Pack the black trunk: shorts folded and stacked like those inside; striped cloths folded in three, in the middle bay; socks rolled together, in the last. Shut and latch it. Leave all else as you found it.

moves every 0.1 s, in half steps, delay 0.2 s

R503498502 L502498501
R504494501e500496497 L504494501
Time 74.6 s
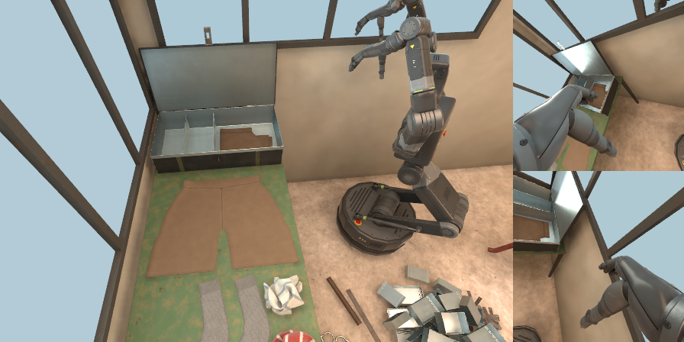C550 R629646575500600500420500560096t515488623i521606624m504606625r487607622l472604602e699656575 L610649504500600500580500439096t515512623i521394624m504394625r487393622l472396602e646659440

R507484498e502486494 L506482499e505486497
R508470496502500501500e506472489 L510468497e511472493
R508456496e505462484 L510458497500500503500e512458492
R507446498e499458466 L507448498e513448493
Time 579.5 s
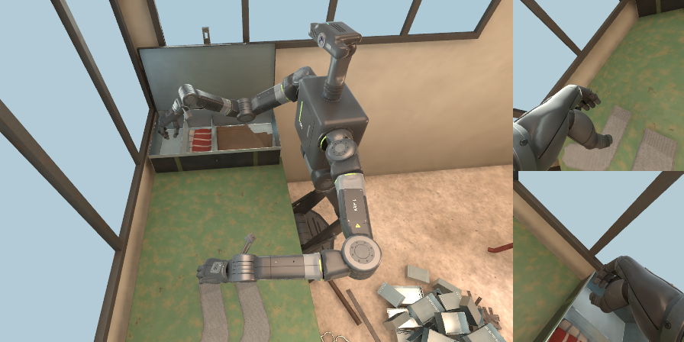C550 R400720486493600498405493470017t515531624i521563625m504563625r487563622l473565610e485714525 L467736331500600500595500468067t515494624i521412625m504412625r488412622l472409609e566675323

hold
L509500507500506500500t500495500i500505500m500505500r500504500l500506501
L517502514498514499500
L528508520498522499500t500495500i500505500m500505500r500504500
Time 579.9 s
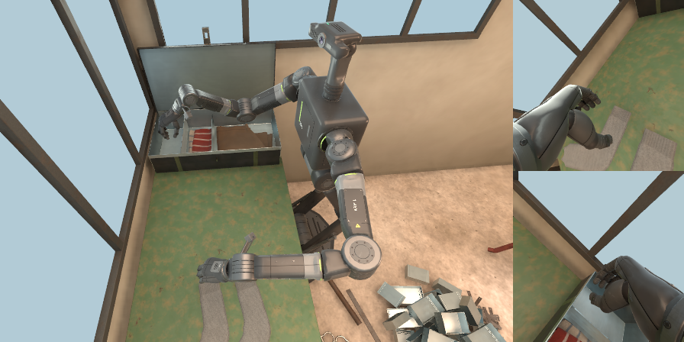C550 R400721486493600498405493470017t515531624i521563625m504563625r487563622l473565610e485714525 L467736332500600500595500468067t515494624i521412625m504412625r488412622l472410609e566675323

L533514523498530499500t500497500m500501500r500503500
L534522525498532499500t501489499i500506500m500503500
L533528526500534497500t500498500i500502500m500501500
L531534525500534497500t500502500i500499500
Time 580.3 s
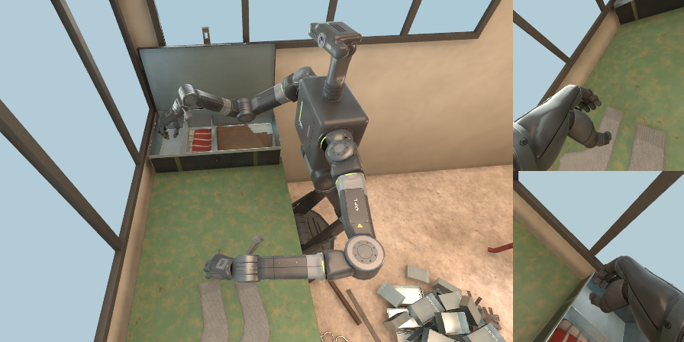C550 R400720486493600498405493470017t515531624i521563625m504563625r487563622l473565610e485714525 L473739336500600499588499452055t515488624i521418625m504417625r488417622l472415610e568674323

L530538524498534499500
L527542521497532498500
L525544520497532498500
L523548519498534499500
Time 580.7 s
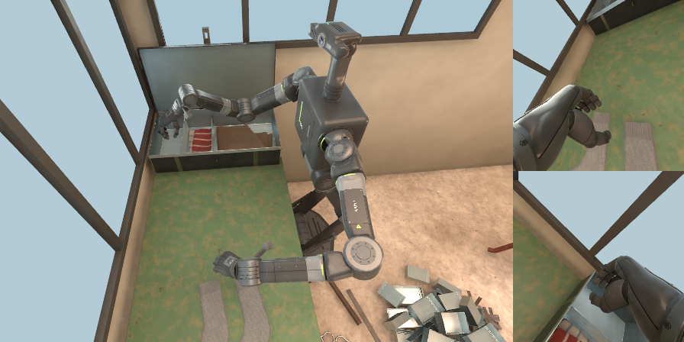C550 R400721486493600498405493470017t515531624i521563625m504563625r487563622l473565610e485714525 L479746340501600498574497433054t515487624i521419625m504418625r488417622l472415610e568676323

L525550517498534499500e480514502
L523554516498534499500
L519554515498534499500
L517558514497532498500
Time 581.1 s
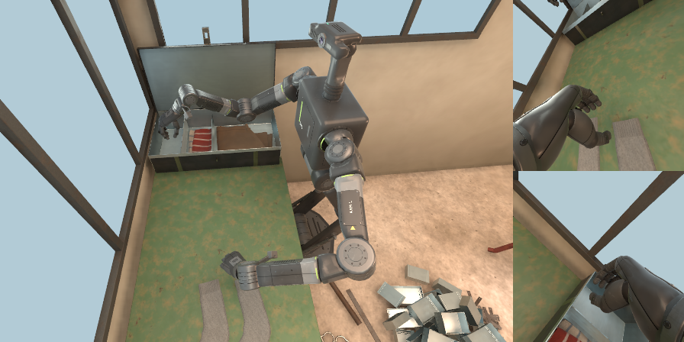C550 R400721486493600498405493470017t515531624i521563625m504563625r487563622l473565610e485714525 L483757343502600496556495417054t515488624i521419625m504418625r488417622l472415610e565679324

L516558512497530498500
L514562511498526499500
L514564511498518499500
L511558509498508499500
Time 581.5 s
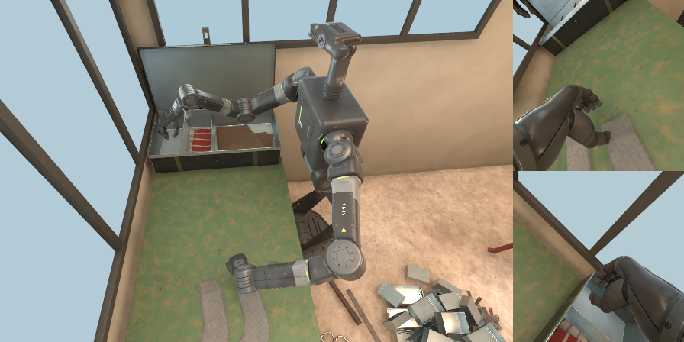C550 R400720486493600498405493470017t515531624i521563625m504563625r487563622l473565610e485714525 L486769345502600494536494407054t515488624i521419625m504418625r488417622l472415610e560684325

L506546505
L503524502
hold
hold
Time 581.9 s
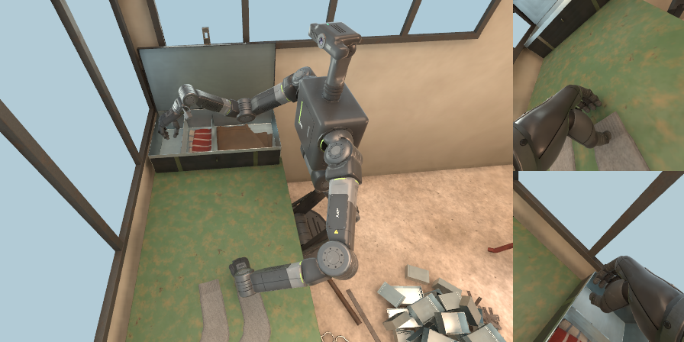C550 R400720486493600498405493470017t515531624i521563625m504563625r487563622l473565610e485714525 L488781346503600493531493405054t515488624i521419625m504418625r488417622l472415610e556690327

hold
L502498501
hold
L502502501
L500504503
L500506503
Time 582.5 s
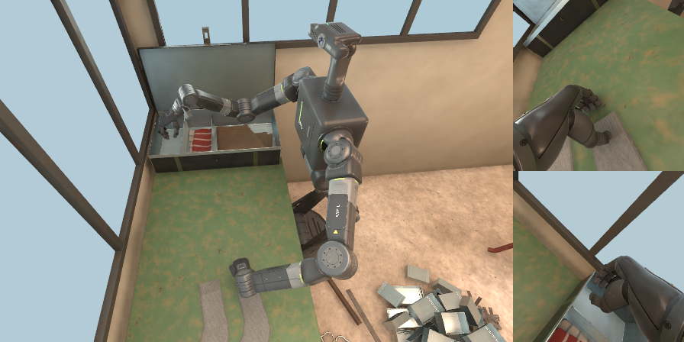C550 R400721486493600498405493470017t515531624i521563625m504563625r487563622l473565610e485714525 L488781346503600493531493405054t515488624i521419625m504418625r488417622l472415610e556691327

L502506501
hold
hold
Li499499500
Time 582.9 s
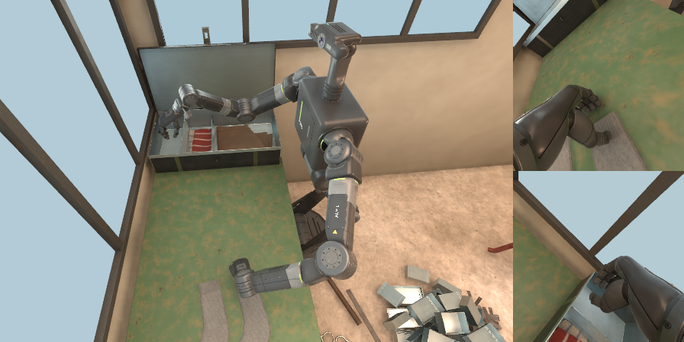C550 R400720486493600498405493470017t515531624i521563625m504563625r487563622l473565610e485714525 L488782347502600494531493405054t515488624i521419625m504419625r488417622l472415610e556692327

Lm500499500
Li499498500m500498501
Lt500495500i500505500m500504500r500505500l500504500
L504504498
L504502495t500495500m500505500r500505500
L506502492496500499500t500496500i500505500m500504500r500505500l500503500
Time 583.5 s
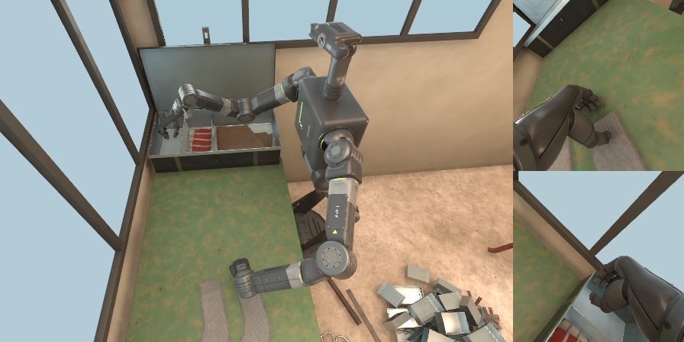C550 R400720486493600498405493470017t515531624i521563625m504563625r487563622l473565610e485714525 L488782347502600494531494405053t515487624i521419625m504419625r488419622l473417610e556692328

L506502492t500496500m500504500r500505500l500503500
L506502492496500499500t500496500i500505500m500504500r500506500l500503500
L506502492t500496500m500504500r499506500l500503500
L506502492496500499500t500496500i500505500m500504500r499506500l500503500
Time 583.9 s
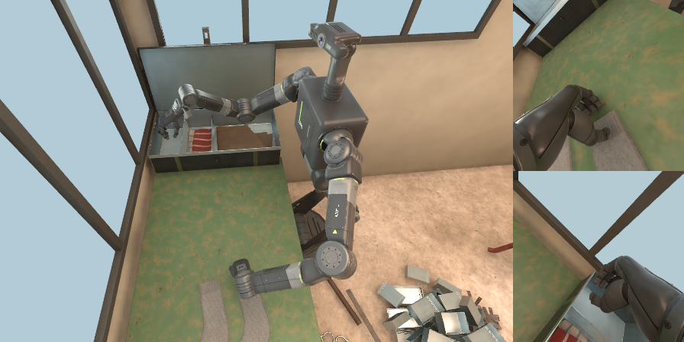C550 R400720486493600498405493470017t515531624i521563625m504563625r487563622l473565610e485714525 L488782346502600493531493405042t515481624i521422625m504425625r488426622l473421610e556692327

L506504492494502498500t500496500i500505500m500504500r500506500l500503500
L506504492t500496500m500504500r500506500l500503500
L506504492494500498500t500496500i500505500m500504500r500506500l500504500
L507504491494500498500t500496500m500504500r500506500l500504500
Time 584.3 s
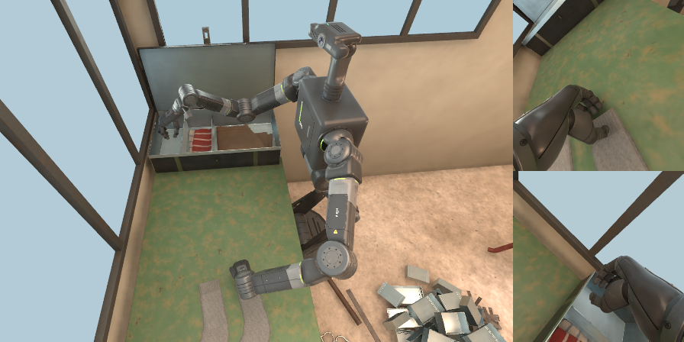C550 R400720486493600498405493470017t515531624i521563625m504563625r487563622l473565610e485714525 L488782345503600492530491405034t515476624i521425625m504430625r487433622l473425610e556691327

L507504491493500499500t500496500i500505500m500504500r500506499l500504500
L507504491491500498500t499496500i500505500m500504500r500506499l500505500
L506504492491500498500t499496500i499505500m500504500r500506500l500505500
L505506494491500498500t500495500i500505500m500504500r500505500l500506500
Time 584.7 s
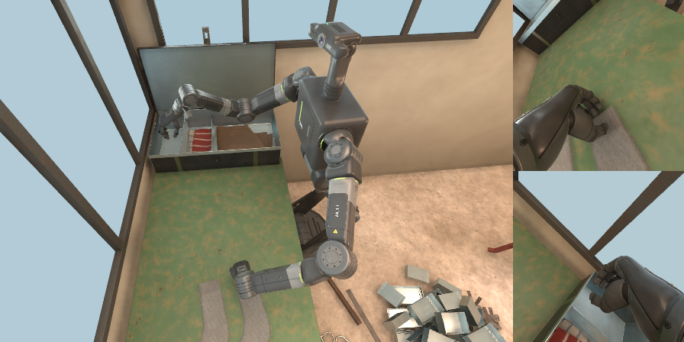C550 R400721486493600498405493470017t515531624i521563625m504563625r487563622l473565610e485714525 L489782343503599489530489405025t516471624i522428625m504436625r487441622l473430610e556691327

L506506492490500497500t500495500i500505500m500504500r500505500l500506500
L506506492488500496500t500495500i500505500m500504500r500506500l500506500
L508506493487500494500t500495500i500505500m500504500r500505500l500506500
L507506495484500495500t500495500i500504500m500504500l500506500e490490500
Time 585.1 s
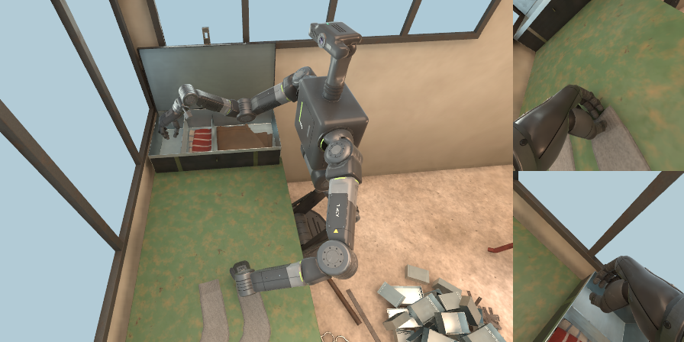C550 R400721486493600498405493470017t515531624i521563625m504563625r487563622l473565610e485714525 L489782342505599485530484406014t515466625i521433625m504441625r487448622l472437610e556690327

L507506495485502496500t500495500i500504500m500505500l500506500
Lt500495500i500503501m500505500l501506499
L505504497496500499500t500494500i500503501m500505500l501506499
Li500503501m500505500
